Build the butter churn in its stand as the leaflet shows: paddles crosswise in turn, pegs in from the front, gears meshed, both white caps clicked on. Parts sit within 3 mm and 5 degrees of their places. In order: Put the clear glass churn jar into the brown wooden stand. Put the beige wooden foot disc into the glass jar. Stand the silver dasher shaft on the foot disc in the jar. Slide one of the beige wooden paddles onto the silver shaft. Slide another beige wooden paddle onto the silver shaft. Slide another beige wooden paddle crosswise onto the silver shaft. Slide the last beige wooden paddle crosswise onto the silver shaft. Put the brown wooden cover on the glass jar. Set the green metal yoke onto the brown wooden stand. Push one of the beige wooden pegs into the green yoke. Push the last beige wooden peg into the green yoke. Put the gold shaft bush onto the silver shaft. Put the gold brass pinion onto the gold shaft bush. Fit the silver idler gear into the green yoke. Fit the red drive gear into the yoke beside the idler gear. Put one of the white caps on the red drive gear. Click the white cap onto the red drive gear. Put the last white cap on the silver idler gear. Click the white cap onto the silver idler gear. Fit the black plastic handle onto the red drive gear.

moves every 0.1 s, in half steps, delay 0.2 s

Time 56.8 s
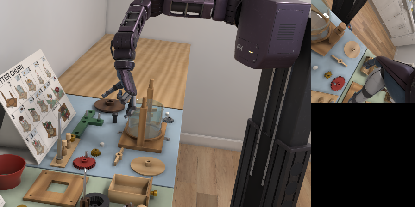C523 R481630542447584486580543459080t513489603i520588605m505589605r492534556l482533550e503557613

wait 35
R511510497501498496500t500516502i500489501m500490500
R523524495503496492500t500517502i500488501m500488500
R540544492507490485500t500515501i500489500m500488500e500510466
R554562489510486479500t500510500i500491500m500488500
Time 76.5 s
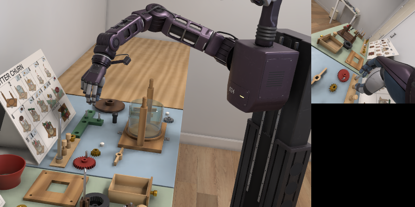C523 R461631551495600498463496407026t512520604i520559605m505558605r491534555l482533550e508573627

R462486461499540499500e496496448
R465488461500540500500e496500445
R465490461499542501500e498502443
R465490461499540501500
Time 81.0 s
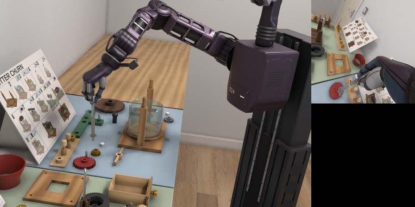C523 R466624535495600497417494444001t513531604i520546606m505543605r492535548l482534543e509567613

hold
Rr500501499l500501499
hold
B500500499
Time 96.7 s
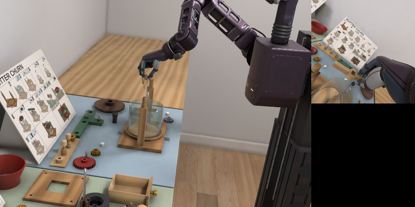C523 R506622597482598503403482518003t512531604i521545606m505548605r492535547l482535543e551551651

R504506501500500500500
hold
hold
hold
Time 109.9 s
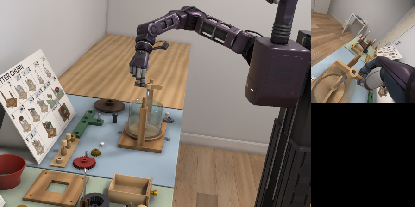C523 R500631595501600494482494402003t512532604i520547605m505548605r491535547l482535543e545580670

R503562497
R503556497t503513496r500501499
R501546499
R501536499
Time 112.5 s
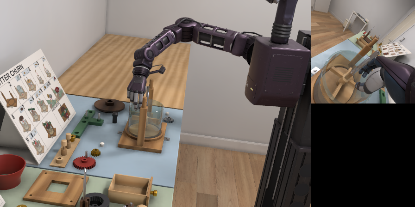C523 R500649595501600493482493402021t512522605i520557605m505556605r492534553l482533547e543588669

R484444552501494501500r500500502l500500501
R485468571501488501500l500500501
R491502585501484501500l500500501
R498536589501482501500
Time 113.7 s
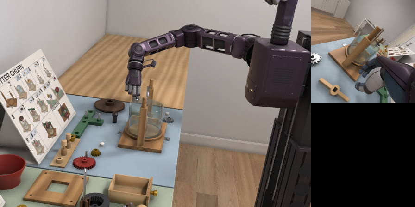C523 R496663635500600494501494400022t512522605i520557605m505557605r492534555l482533550e552603684

R503520506
hold
R501500499
hold
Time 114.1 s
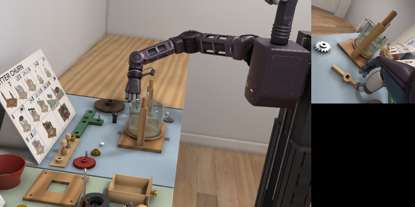C523 R496671639500600495501495400022t512522605i520557605m505557605r492534555l482533550e552606683

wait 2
R501508501
R503518503500498500500
R501526504e493512490
R501528501t500505500i500495500m500495500
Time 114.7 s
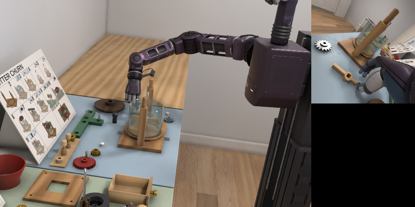C523 R496673640500600495501495400022t512522605i520557605m505557605r492534555l482533550e552607683

R500522500
R501514499t500505500i499494500m500495500
Rt500505500i499494500m500495500
Rt500505500i500494500m500495500
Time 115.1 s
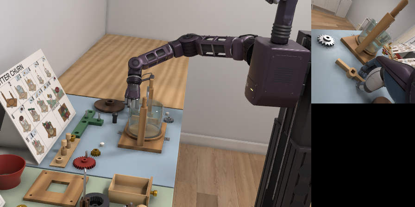C523 R496678640501600495502495400013t512527605i520552605m505552605r492534555l482533550e551610681

Rt500505500i500494500m500495500
Ri500495500m500494500
Rt500503499i499498499m500498499
R501500499t501509497i499496498m500497498r500500499l500500499
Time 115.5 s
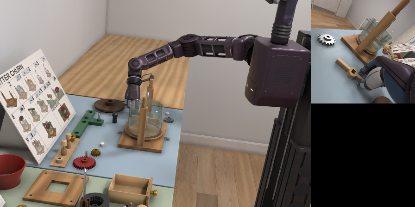C523 R496678640500600495502495400005t512529605i520547606m505547606r492534555l482533550e551610681

Rt502514495i499495498m500496497r500500497l500500498
R503494497t502514495i499494498m500495497
R503484497500502500500i499493497m499493497l500500498
R503466497501506501500r500500498l501500498
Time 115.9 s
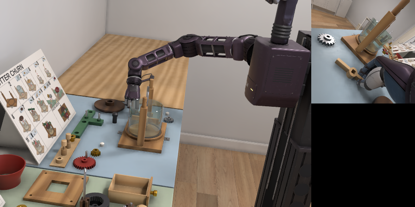C523 R496678640500600495502495400003t513531605i520547606m506547606r492534553l482533548e551610681

R503446497501514501500r500500498
R503432497500522500500
R504422496499530499500m500494497r500500498l500500498e528448534
R506418494500534500500
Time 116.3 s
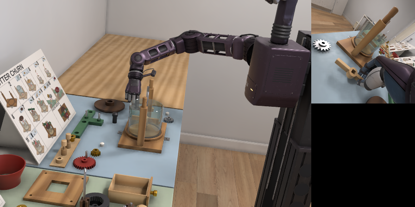C523 R496668640499600495492495400003t513531605i521546605m505547606r492534551l483533546e554604686

R506414494500538500500
R506414494500538500500r500501498l500501499
R504416493499538499500
R503416494499538499500e527448516
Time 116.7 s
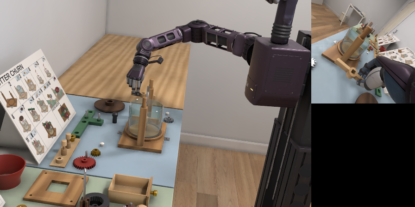C523 R497650639498600495466495406003t513531605i521546605m506547605r492534549l482533544e561593692

R503416494500540500500
R506416494500540500500r499501499l500501499
R506416494500538500500
R504420490500538500500
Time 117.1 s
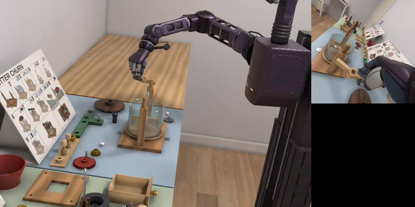C523 R497633638497600496441495419003t513531605i521546605m506547605r492535548l482534544e566582695

R506428483500538500500e514450495
R512440469500538500500
R518456452500538500500
R520474438499540499500
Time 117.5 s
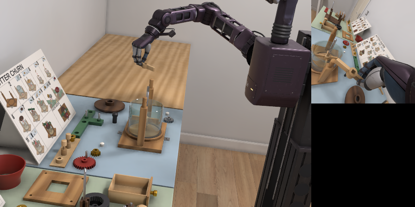C523 R498618635495600497422494438003t513531605i521546605m506547605r491536547l482535543e569572694

R523486427499540499500e475466463
R523494424500538500500e467468452
R522500425500540500500
R518504429500540500500
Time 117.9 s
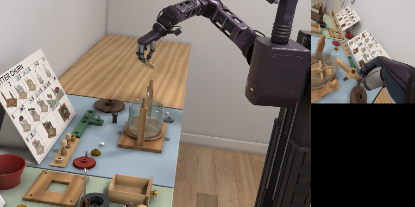C523 R503614622495600498407495462003t513531605i521546605m506547605r491536547l482535543e565564687

R516510434500540500500
R513516439499538499500
R512522444499538499500e466474422
R513526451500534500500e471474422
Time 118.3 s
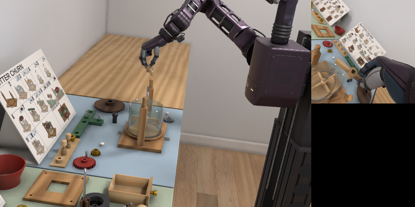C523 R506616608495600500401495490003t513531605i521546605m506547605r491536547l482535543e557557672

R512530461501528501500e475488435
R509530472500522500500e479500453
R504522484500512500500
R503512494500506500500
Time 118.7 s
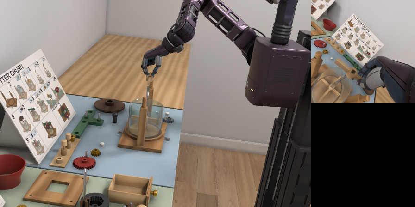C523 R508623600495600501401495511003t513531605i521546605m506547605r491536547l482535543e551554658

hold
R503500497
hold
hold
hold
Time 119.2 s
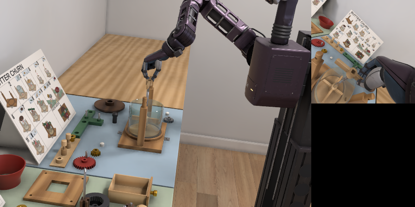C523 R508624599495600501401495514003t513531605i521546605m506547605r491536547l482535543e550555656

R501502499500502500500
R501506501500504500500
R501514501501506499500
R501522501501508499500
R500536500
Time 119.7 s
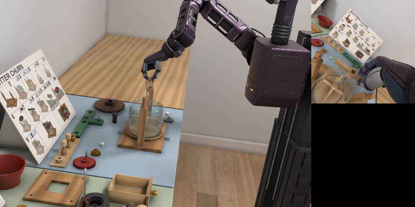C523 R508626600496600501401495516003t513531605i521546605m506547605r491536547l482535543e549555656

R501548499
R501560499
R501566499e476534487
R503564497e479532487
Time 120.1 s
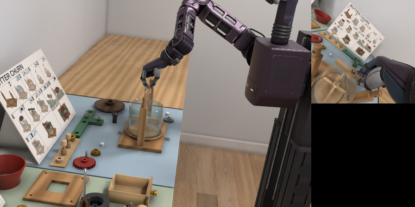C523 R508635600496600502402496519003t513531605i521546605m506547605r491536547l482535543e545561654

R503556497e482532487
R503544497
R500534497500498500500
R499528499500492500500
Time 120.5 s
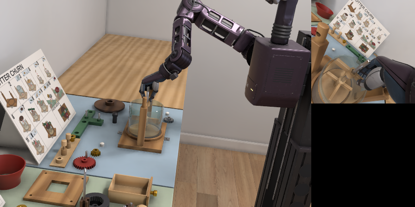C523 R508647600496600502402496519003t513531605i521546605m506547605r491536547l482535543e542567652

R499524499500488500500
R499520499500488500500
R500516500500490500500
Rt503514495i498494498m499493496
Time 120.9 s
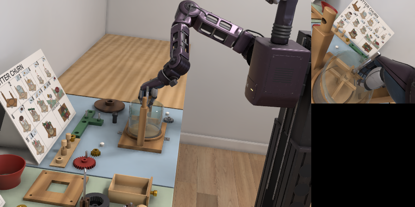C523 R507653600496600501401496512003t513531605i521546605m506547605r491536547l482535543e540572652

hold
hold
hold
hold
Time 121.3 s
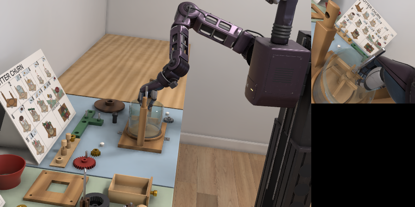C523 R507654600496600501401496509003t513531605i520547606m505546605r491536547l482535543e540572653

Rt501507498i499496499m500497499
Rt499500500i500499500m500499500
Rt500498500i500502500m500502500
Rt500496500i500504500m500504500
Rt500495499i500507499m500506499r500500501l500500501
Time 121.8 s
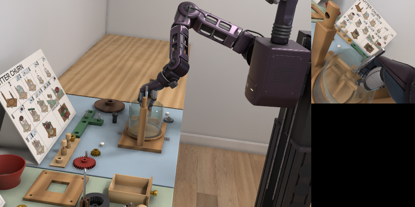C523 R507654600496600501401496509005t513529605i520547606m505547605r491536547l482535543e540572653

Rm500505500r500499504l500500503
Rt500498500i500503500r500499503l500499503
Rr500499505l501498504
R501496496r500499504l500499503
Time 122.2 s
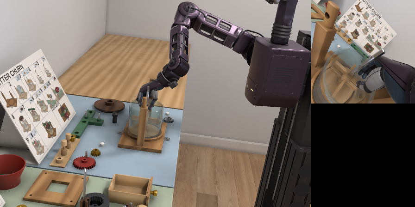C523 R507654600496600501401496509016t513525604i520554605m505553605r491535550l482535545e540572653

R501488496r500499504
R501472499r500500502l500500501
R501458499l500500501e514466509
R503444497r500500501e518460510
